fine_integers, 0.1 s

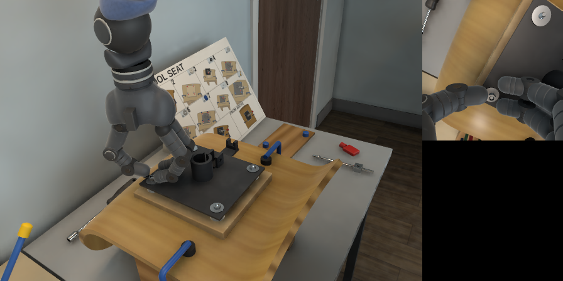R 575 -629 233, -1 0 -100, -91 42 1, 11, tips 0 -17 158, 15 16 160, -15 16 160. Base. Camera 601 -107 625, -21 -81 -54, -95 29 -7
57509,-62898,23346,16837,-26433,-95,1064,0,-1734,15849,1517,1567,16003,-1517,1593,16010,0,0,0

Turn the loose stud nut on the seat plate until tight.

57856,-62980,23315,22114,-22199,-176,1050,0,-1744,15855,1517,1508,15988,-1517,1604,16003,0,1,4
